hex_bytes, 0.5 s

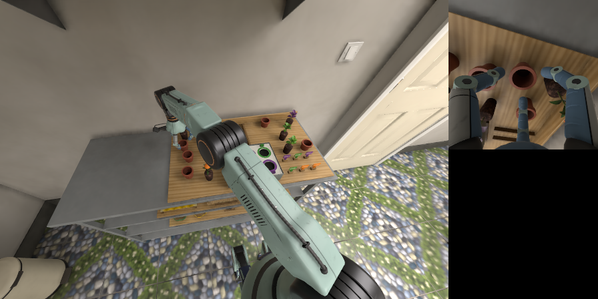R -224 588 513, -1 100 -1, 9 1 100, 69, tips 0 -43 147, 37 21 147, -37 21 147. Base. Camera 668, 0 79 61, 100 0 0

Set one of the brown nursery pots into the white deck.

7EB80885C8017FE81D9428008407FF7BC7E78018387E57FF800800800
